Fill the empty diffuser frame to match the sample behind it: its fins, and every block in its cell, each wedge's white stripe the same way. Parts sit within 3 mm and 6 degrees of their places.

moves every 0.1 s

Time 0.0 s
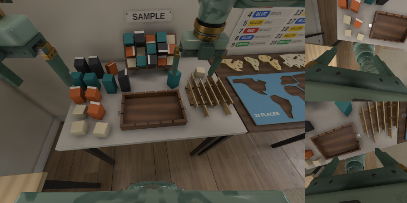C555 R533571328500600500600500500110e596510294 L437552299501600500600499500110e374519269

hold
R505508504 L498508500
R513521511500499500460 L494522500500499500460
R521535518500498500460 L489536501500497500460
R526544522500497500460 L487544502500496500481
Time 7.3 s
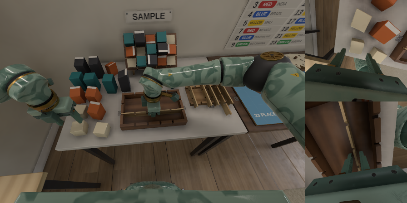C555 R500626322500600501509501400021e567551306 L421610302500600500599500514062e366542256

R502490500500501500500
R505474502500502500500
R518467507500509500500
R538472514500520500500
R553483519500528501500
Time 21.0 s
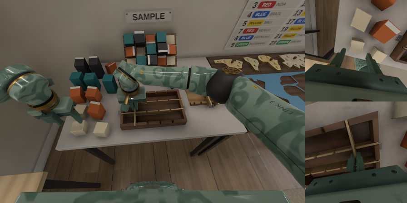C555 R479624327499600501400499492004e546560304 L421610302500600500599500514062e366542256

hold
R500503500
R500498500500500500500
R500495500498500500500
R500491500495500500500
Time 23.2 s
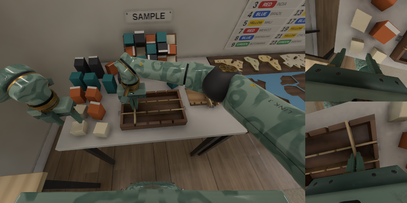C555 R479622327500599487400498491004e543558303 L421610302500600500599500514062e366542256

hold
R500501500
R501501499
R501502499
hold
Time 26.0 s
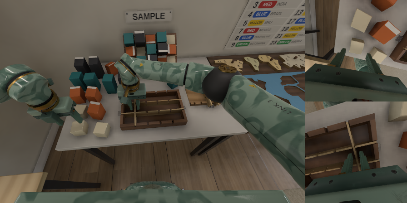C555 R479621327499599487400498492021e544557303 L421610302500600500599500514062e366542256

R532464509
R546477513501500500500
R555491515502500500500
R558500516502500499500
R559504516502500499500e548501495
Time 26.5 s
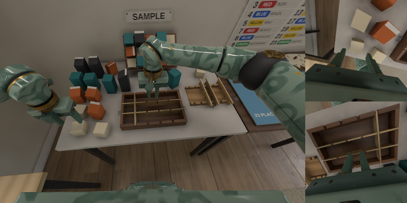C555 R503611333499600491400499492021e567550306 L421610302500600500599500514062e366542256

R558505516502499500500
R558505516502500500500
R558505516503500499500
R558505516
R557504516502500500500
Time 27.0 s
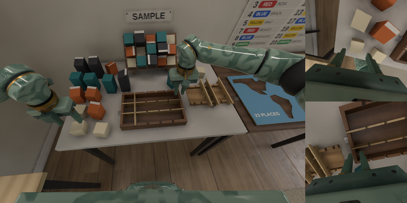C555 R534614342500600495400499491021e590549300 L421609302500600500599500514062e366542256

R558504517503500500500
R558505516503500500500
R556505516503500499500
R547504513
R536503510501500500500
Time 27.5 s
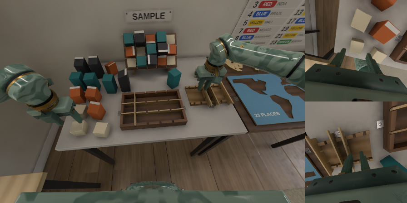C555 R563616351500600500400500491021e604548293 L421609302500600500599500514062e365542256

R521503505501500500500
R507503501
R500502500
hold
hold
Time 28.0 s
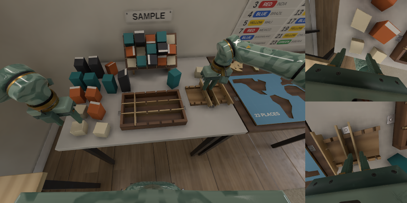C555 R569617352500600501400500491021e606549291 L421610302500600500599500514062e366542256

hold
R500510499
R500520500
R500520500
R499513500
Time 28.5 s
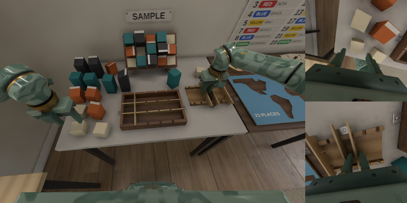C555 R569624352500600500400500491021e605552292 L421610302500600500599500514062e366542256

R500507499
R500503499501500500479
hold
R500499500500500500500
hold
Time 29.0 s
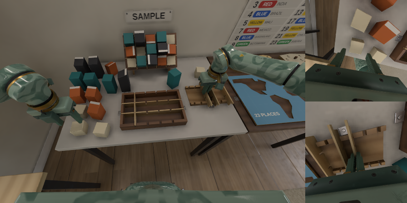C555 R569626352500600501400500491004e604553291 L421610302500600500599500514062e366542256

R500497500
R500483499
R499468499
R491456496
R480452493
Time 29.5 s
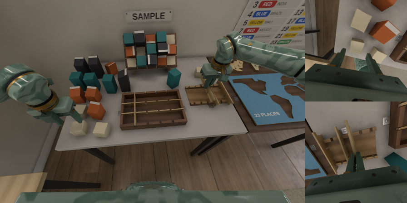C555 R566611351500600502400500491004e606547291 L421609302500600500599500514062e365542256

R466459488
R455470484
R448480483
R445487482
R444492481
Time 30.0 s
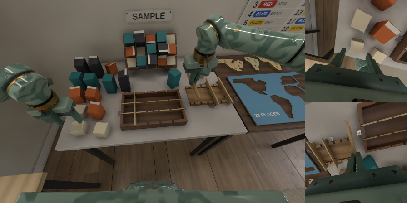C555 R540599343500600501400500491004e599541297 L421610302500600500599500514062e366542256

R444495481
R444497481
R444499481
R445502482
R446506482e458511509
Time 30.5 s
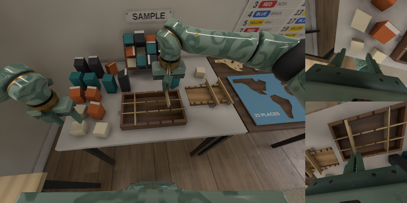C555 R511599333500600501400500491004e579542305 L421610302500600500599500514062e366542256

R448514483
R452522484
R467529489
R483529494
R494521497
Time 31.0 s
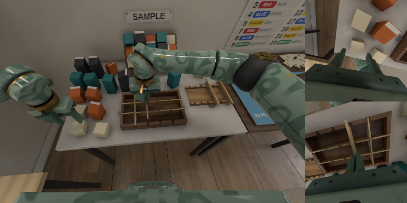C555 R493612328500600500400500491004e562551306 L421610302500600500599500514062e366542256

R499510499
hold
hold
hold
hold
R500506500
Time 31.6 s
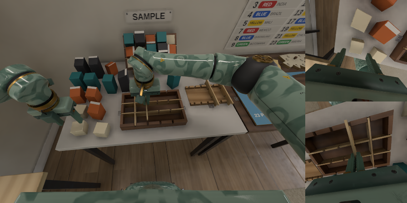C555 R492614328500600501400500491004e561553306 L421610302500600500599500514062e366542256

R500512500
R500514500500500501500
R501511500
R501510500
R500509499
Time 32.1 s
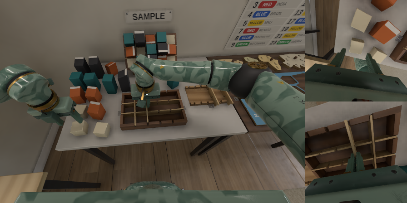C555 R493620328499600500400499492004e561557305 L421610302500600500599500514062e366542256

R500510499
R500511500
R500511500
R500510500
R500506499
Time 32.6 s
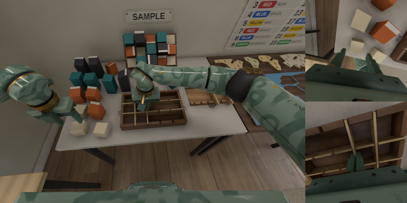C555 R492626328499600501400499491004e560560304 L421610302500600500599500514062e366542256

hold
hold
hold
R500499500499500500517
hold
hold
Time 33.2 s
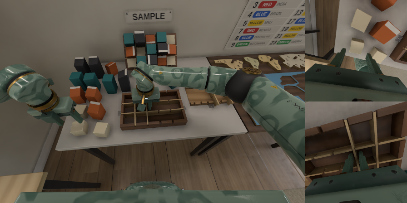C555 R492626328499600500400499491021e560561304 L421610302500600500599500514062e366542256

hold
R502491500
R504474500
R515464504
R533463509
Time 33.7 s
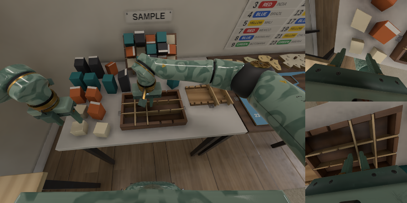C555 R495617329499600500400499491021e564555305 L421610302500600500599500514062e366542256

R549472514
R557484517500500499500
R560495518e546495490
R561501518
R561505518
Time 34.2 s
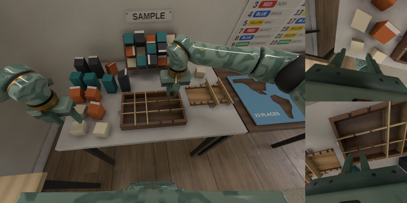C555 R525610337499600501400499491021e588549302 L421610302500600500599500514062e366542256

R561507518
R561508517
R561508517
R561508518
R560508518
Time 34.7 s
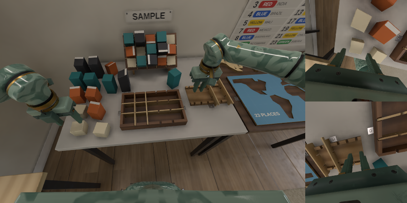C555 R557614347499600500400499491021e604548293 L421609302500600500599500514062e366542256

R556507517
R546505513
R530504508
R513504503
R502503501
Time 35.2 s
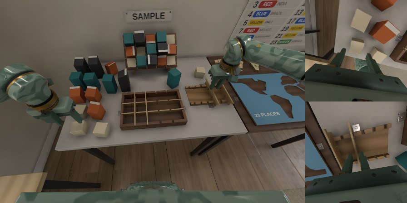C555 R578617353499600500400499491021e609548289 L421609302500600500599500514062e365542256

hold
hold
R500500499
hold
hold
R500510499
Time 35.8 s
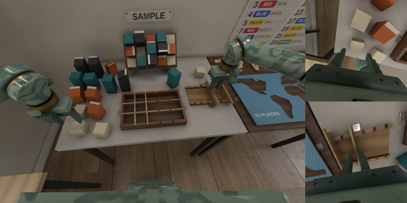C555 R578618353500600501400500491021e609549289 L421609302500600500599500514062e366542256

R500520499
R500520499
R500513500
R500506500
R500502499501500500479
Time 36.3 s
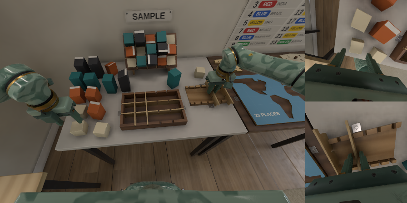C555 R578626353500600501400500492020e608553289 L421609302500600500599500514062e366542256

hold
R500500500
R500500500
R500497500
R499483499
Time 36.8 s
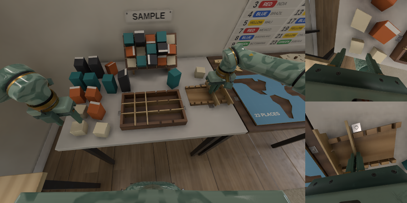C555 R578625353500600501400500492004e608553289 L421609302500600500599500514062e366542256

R495468498
R477468491
R456478485
R444488481
R441495480
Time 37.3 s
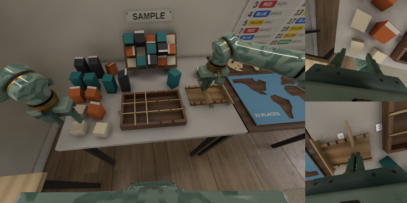C555 R562613347500600502400500492004e607547291 L421610302500600500599500514062e366542256

R440498479
R440499479
R440499479
R440499479
R440498479
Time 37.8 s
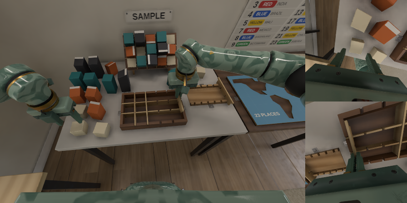C555 R529613337500600501400500492004e591550300 L421609302500600500599500514062e366542256

R442498480
R450499483
R462500487
R479501492
R494503497
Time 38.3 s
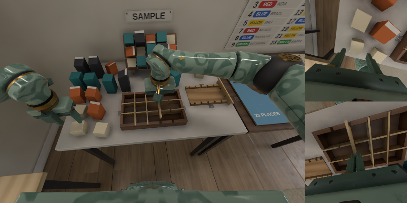C555 R506613329500600501400500492004e574551305 L421610302500600500599500514062e366542256

hold
hold
hold
R500506500
R500512500
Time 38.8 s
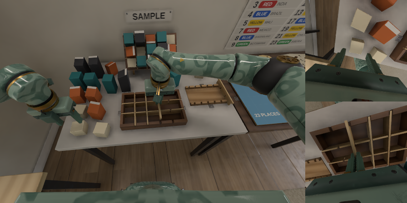C555 R506615329500600501400500492004e574553305 L421609302500600500599500514062e366542256

R500514500
R500513499
R500511499500500501500
R500509500
R501510500
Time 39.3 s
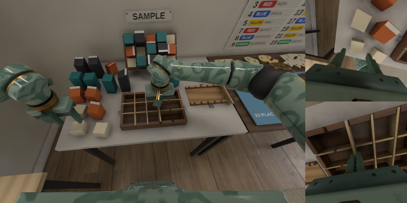C555 R506622329499600501400499492004e574557304 L421609302500600500599500514062e366542256

R500511499
R500511499
R500510500
hold
R500501500
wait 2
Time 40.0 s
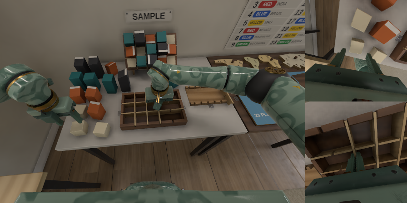C555 R506626329499600501400499492004e573559303 L421609302500600500599500514062e366542256

R500501500500500500517
hold
hold
hold
R501491499
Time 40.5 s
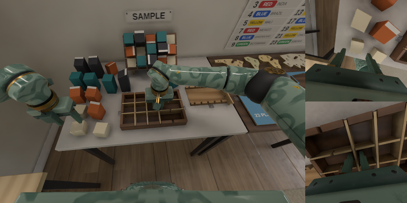C555 R506626329499600500400499492021e573560303 L421609302500600500599500514062e366542256

R501476500
R511469503
R530474508
R546485512e536490492
R553494515e539495488
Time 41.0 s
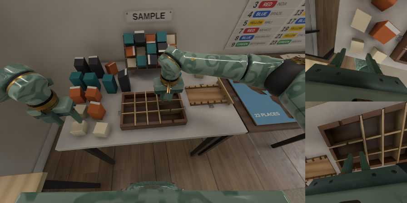C555 R517615332499600501400499492021e584552302 L421610302500600500599500514062e366542256

R555500515
R555501516
R555501516500500499500
R555501516
R555501515
